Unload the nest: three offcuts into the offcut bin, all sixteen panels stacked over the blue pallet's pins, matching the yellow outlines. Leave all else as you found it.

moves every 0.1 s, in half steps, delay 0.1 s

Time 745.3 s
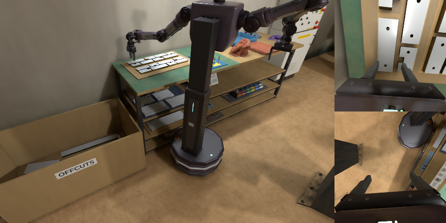C537 R697640585500600500418500557110e678535522 L410685705500600500555500417063e486616663

B527495500
B521496500
B516497500
B511498500
hold
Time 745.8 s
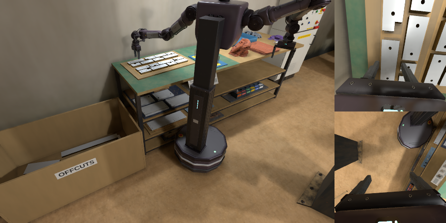C537 R705640593500600500418500557110e686535530 L418685712500600500555500417063e494616671

hold
hold
hold
hold
hold
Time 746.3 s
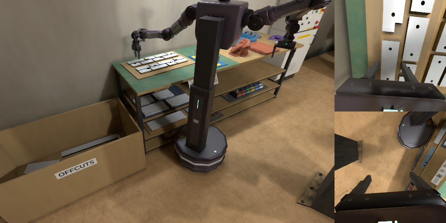C537 R704640592500600500418500557110e686535530 L418685712500600500555500417063e494616671

L502506500
L502512500
L500512500
L500510498
L500506498
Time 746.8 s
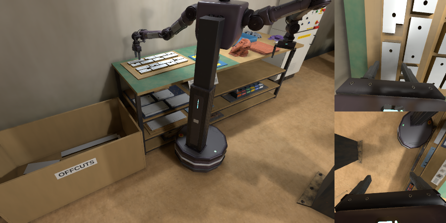C537 R705640593500600500418500557110e686535530 L418688713500600500555500417063e494616671

L500502498
hold
hold
hold
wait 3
L495502495
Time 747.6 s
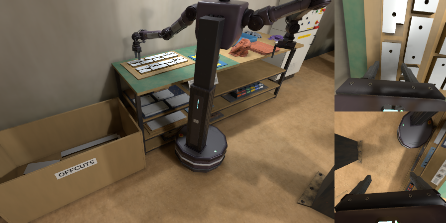C537 R705640593500600500418500557110e686535530 L418688713500600500555500417063e494616672

L491504493
L489502492
L491504495
L494514497
L500526498
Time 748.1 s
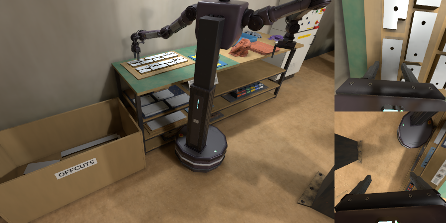C537 R705640593500600500418500557110e686535530 L416691712500600500555500417063e491612672

L500526498
L500520498500500500460
L501514496500500500460
L500506498500500500460
L500502498
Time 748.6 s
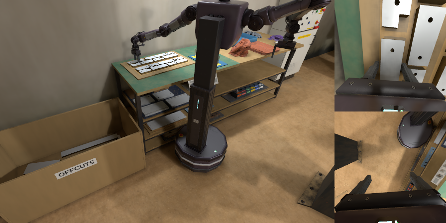C537 R705640593500600500418500557110e686535530 L416696712500600500555500417063e489608672

hold
L501498496502500500460
L500498498502500500490
L502498498500500500490
L500498498500500500490
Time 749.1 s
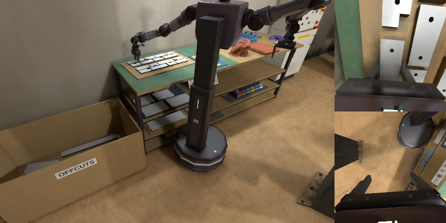C537 R705640593500600500418500557110e686535530 L416696712500600500555500417054e489609672

L500498498
hold
hold
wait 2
L501482496
L502466498
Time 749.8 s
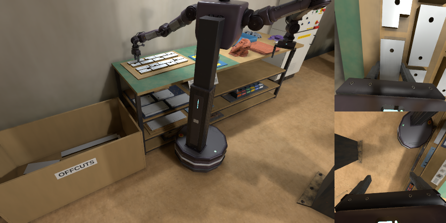C537 R705640593500600500418500557110e686535530 L416695712500600500555500417054e490610672

L517454506
L538450517
L564468531
L585488544500502500500
L597498547
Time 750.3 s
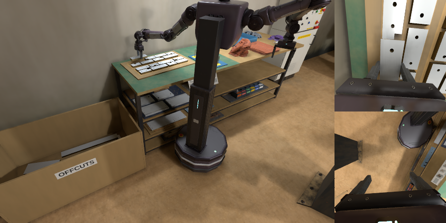C537 R705640593500600500418500557110e686535530 L429686719500600500555500416054e502622672

L597498547
L597498543
L595498541
L597498541500502498500
L598498539
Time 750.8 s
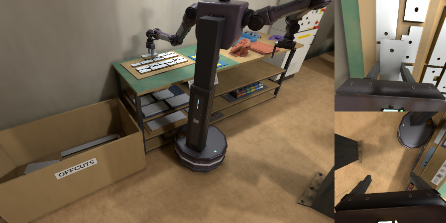C537 R705640593500600500418500557110e686535530 L456686732500600500554500416054e514630670

L598498537
L600498538500502500500
L600498536
L600498534
L599496531
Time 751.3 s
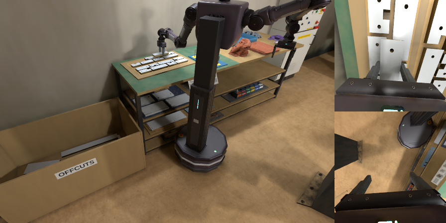C537 R705640593500600500418500557110e686535530 L484686742499600500553500415054e523634669

L599494529
L601490528
L599482527500502500500
L599474525
L598470525
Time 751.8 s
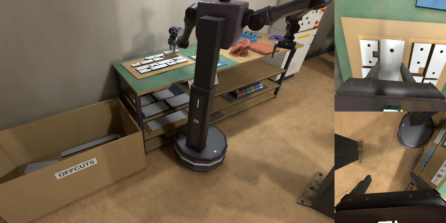C537 R705640593500600500418500557110e686535530 L512683750499600500552500415054e527634670

L596466523500502498500
L596462521
L598466519
L599470517
L601476516
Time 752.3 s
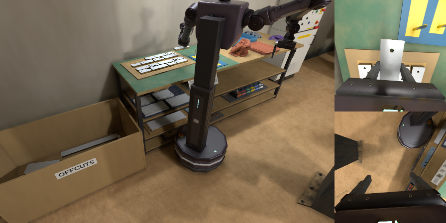C537 R705640593500600500418500557110e686535530 L539674756499600500552500414054e530631676

L603482516
L605490514500502498500
L605494512
L604496510
L600494509502502500500
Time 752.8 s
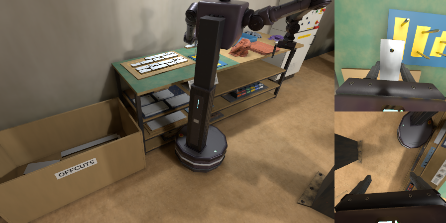C537 R705640593500600500418500557110e686535530 L568672761500600499551499414054e545627683

L584494507
L564498505
L538506501
L516510498
L502510498
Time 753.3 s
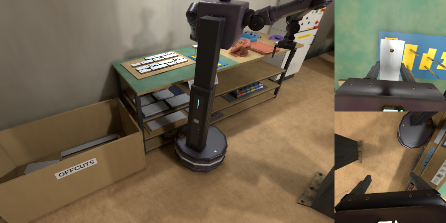C537 R705641593500600500418500557110e686534530 L584673762500600500550500414054e557624684

hold
hold
hold
L498500498
hold
hold
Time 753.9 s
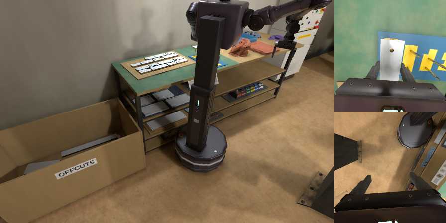C537 R705640593500600500418500557110e686534530 L584674762500600500550500414054e557624684

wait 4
L494498499
hold
L494496499
hold
hold
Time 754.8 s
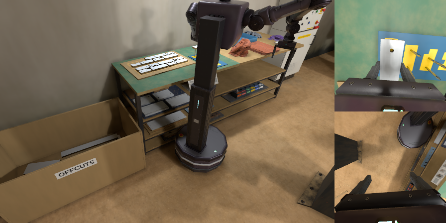C537 R705640593500600500418500557110e686534530 L583674762500600500550500414054e557624684

L496502499
L494506499
L496512499
L496518497
L498520498
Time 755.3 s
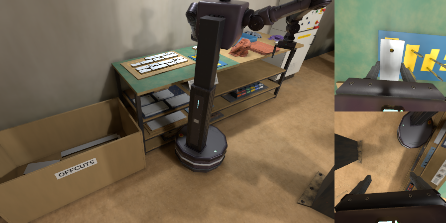C537 R705640593500600500418500557110e686534530 L583677762500600500550500414054e559624683

L498524498
L496532499
L496540499
L496546499
L496546499
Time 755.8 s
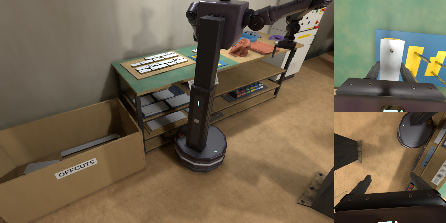C537 R705641592500600500418500557110e686534530 L583687762500600500550500414054e564624681

L496546499
L496542499
L496528499
L496516499500500500510
L496506499500500500509
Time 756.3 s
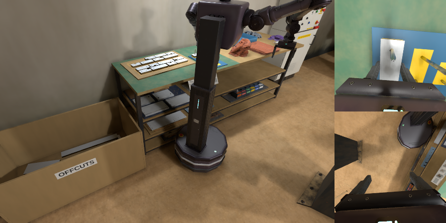C537 R705641593500600500418500557110e686534530 L583697762500600500550500414054e566623681

hold
hold
hold
hold
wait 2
L498484498
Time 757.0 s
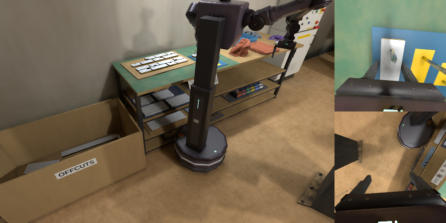C537 R705640593500600500418500557110e686534530 L583697762500600500550500414063e566623681

L498462498
L496430499
L490410499
L472414496
L446432493
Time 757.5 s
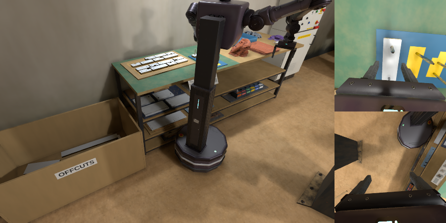C537 R705641593500600500418500557110e686534530 L582681762500600501550501414063e559625683

L419462489498498500500
L397486486
L389500485
L389504487
L391516487500498500500
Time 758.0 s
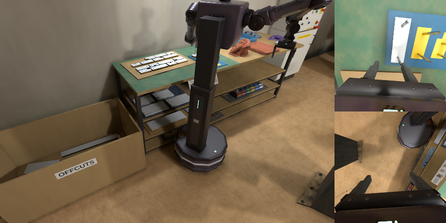C537 R705640593500600500418500557110e686534530 L557675760500600500551500414063e539629680

L393526488
L397534486500498500500
L399538486
L397536486500498502500
L395530486
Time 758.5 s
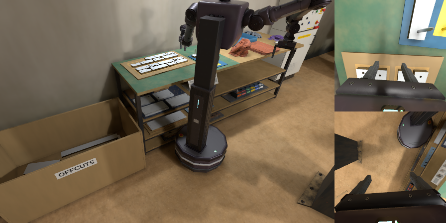C537 R705640593500600500418500557110e686535530 L529683757501600500552500415063e535632675

L395520488500498500500
L393512488
L391504487
L391500485500498502500
L393498486
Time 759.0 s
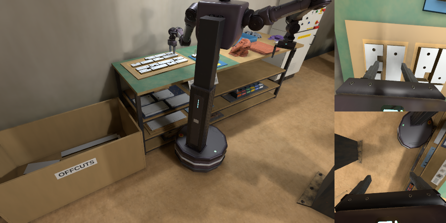C537 R705640593500600500418500557110e686535530 L500688754501600500554500416063e529631677

L395494488
L409494490
L429496490500498500500
L457500492
L478504495
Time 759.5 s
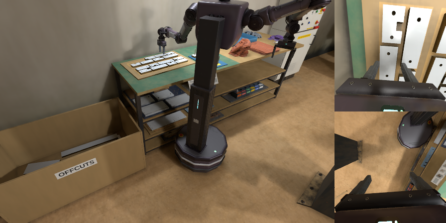C537 R705640593500600500418500557110e686535530 L475687751501600499555499416063e521626681

L492506497502500502500
L496504497
hold
hold
hold
hold
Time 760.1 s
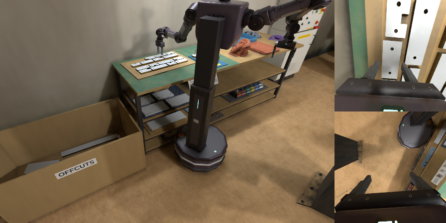C537 R705640593500600500418500557110e686535530 L473689751500600500555500416063e522626681

hold
L504498497
hold
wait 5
L500506498
L498512500500498500500
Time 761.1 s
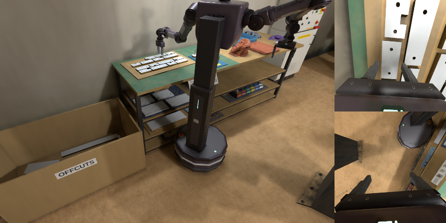C537 R705640593500600500418500557110e686535530 L474689751500600500555500416063e522626681

L500518498
L498520498
L500522498
L500518500500500500460
L500512498500500500460
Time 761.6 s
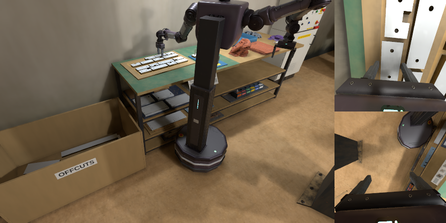C537 R705640593500600500418500557110e686535530 L474694751500600500555500417063e523625682

L500506498500500500460
L500502498500500500460
L500502498500500500490
L500502498500500500490
L500502498500500500490
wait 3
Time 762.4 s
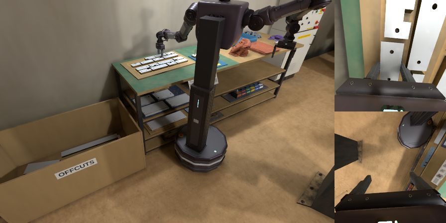C537 R705640593500600500418500557110e686535530 L474696751500600500556500417054e523625683

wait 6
L500486498
L504468499
L520454503
L544452506
L573468512500502500500
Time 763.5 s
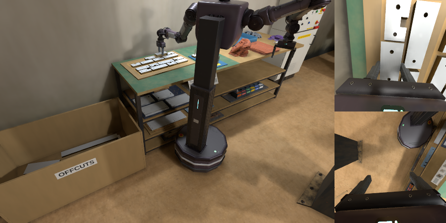C537 R705640593500600500418500557110e686535530 L479688752500600500556500417054e523627680

L597486515e528520484
L607496514
L607492512500502498500
L606482510
L602472506
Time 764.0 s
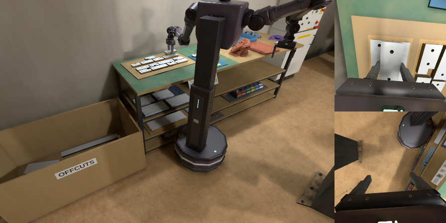C537 R705640593500600500418500557110e686535530 L507684756500600500554500416054e530631676

L601464499500502500500
L599460497
L600460495
L600464493500502498500
L602472490e512502500
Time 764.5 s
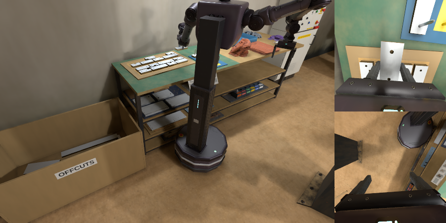C537 R705640593500600500418500557110e686535530 L535675755500600500553500415054e529632675

L603480486e520504499
L603488482e526504501
L604494478500502500500e534506499
L604496474e537506497
L603496471500502498500
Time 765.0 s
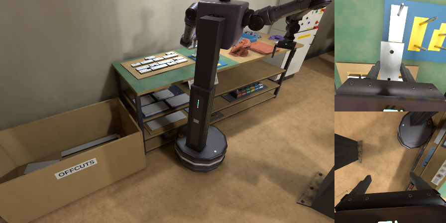C537 R705640593500600500418500557110e686535530 L564672750499600500552500415054e536633674

L601496467
L598496465
L583496469
L564498474500502500500
L536504485
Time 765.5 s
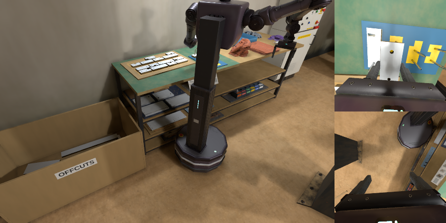C537 R705641593500600500418500557110e686535530 L589672742499600500551500414054e544633675

L515512492
L503512496
L496506499
L496502499
hold
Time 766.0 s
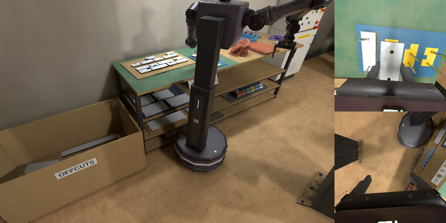C537 R705640593500600500418500557110e686534530 L591674741500600500551500414054e546634673

hold
hold
hold
hold
L494498499
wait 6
L500500500
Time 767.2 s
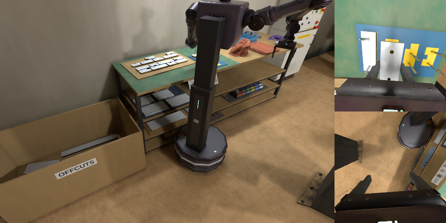C537 R705640593500600500418500557110e686535530 L591674741500600500551500414054e546634673

L502502500
L500510500
L498516498
L496520497
L496524499
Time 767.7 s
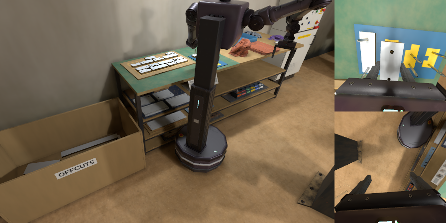C537 R705640593500600500418500557110e686535530 L591678741500600500551500414054e548634672

L498534500
L498542500
L498544500
L496544499
L496544499
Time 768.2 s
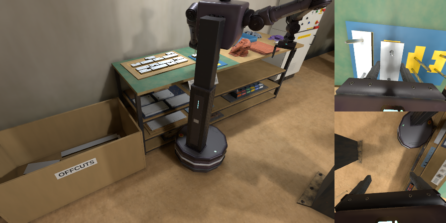C537 R705640593500600500418500557110e686535530 L591689741500600499551500414054e555636667

L496544499
L498530500
L498516500500500498510
L498506500500500498509
hold
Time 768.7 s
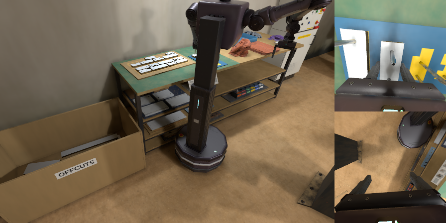C537 R705640593500600500418500557110e686535530 L591697741500600500551500414054e560636664

hold
hold
hold
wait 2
L498484500
L496464499
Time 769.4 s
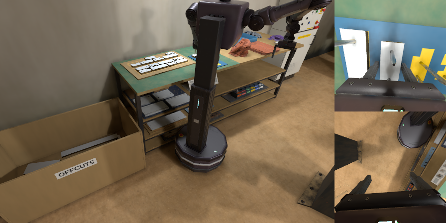C537 R705641593500600500418500557110e686535530 L591696741500600500551499414063e559636664

L496434501
L492414501
L471416508
L445432517
L420460526
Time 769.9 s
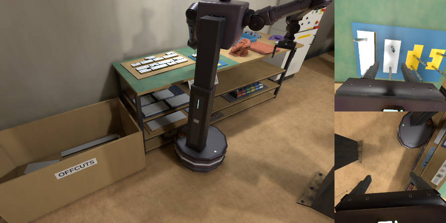C537 R705641592500600500418500557110e686535530 L587678743500600500551500414063e545634673

L403486531500498500500
L395498530
L394500526
L394506522
L395512518
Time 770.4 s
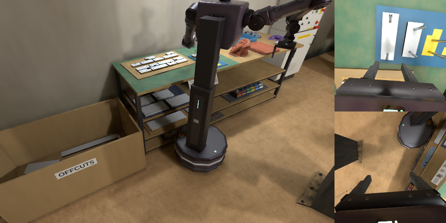C537 R705640593500600500418500557110e686535530 L561675751500600500552500414063e536634672

L395520512500498500500
L398526509
L399530503
L399532499
L398532492
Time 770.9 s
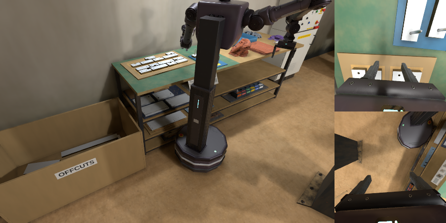C537 R705640593500600500418500557110e686535530 L533682753501600500552499415063e533635670

L397526488500498502500
L395518482
L396510478
L397504472
L400500466
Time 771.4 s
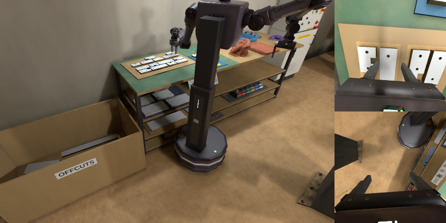C537 R705640593500600500418500557110e686535530 L505687750500600500553499415063e529635669

L402498461500498500500
L403498457
L404498451
L408500445
L411498442502498502500
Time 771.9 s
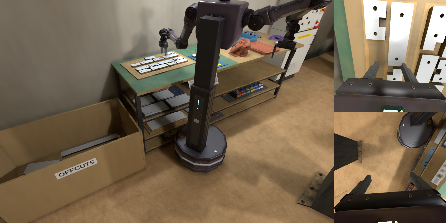C537 R705640593500600500418500557110e686535530 L478687738501600500554499416063e521635665

L412498438
L414498434
L418498433
L423498429498498500500
L427498428
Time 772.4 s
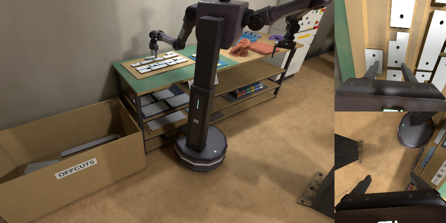C537 R705640593500600500418500557110e686535530 L455687721500600500554500416063e515635660

L438496437
L454496451
L472502468
L486506482
L495506493
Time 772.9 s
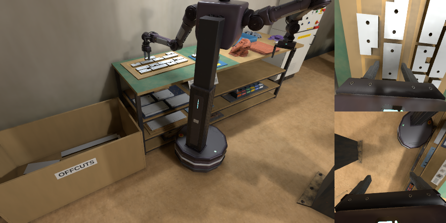C537 R705640593500600500418500557110e686535530 L442687708500600500555500417063e512635657

L498504498
L500502498
hold
hold
hold
hold
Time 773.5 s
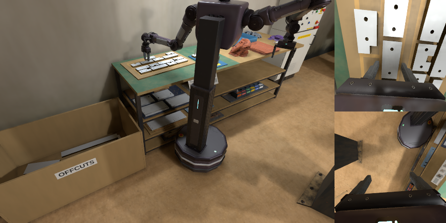C537 R705640593500600500418500557110e686535530 L441688708500600500555500417063e512635657

hold
L502500498
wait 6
L499504496
L499512496
L501520496
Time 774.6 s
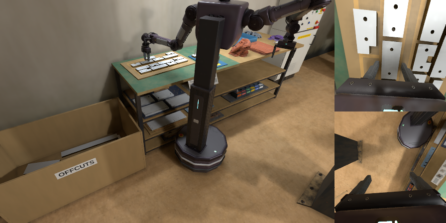C537 R705640593500600500418500557110e686535530 L441690707500600500555500417063e512635658

L502522498
L500522498
L500518498502500500460
L498512498502500500460
L500508498500500500460
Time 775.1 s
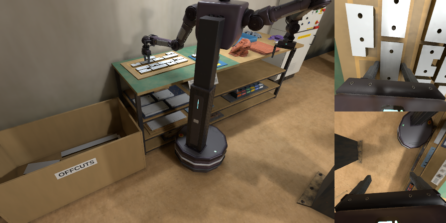C537 R705640593500600500418500557110e686535530 L442695707500600500555500417063e514635659

hold
L500500498500500500460
L498498498500500500490
L498498498500500500490
L500498500500500500490
hold
L500498498
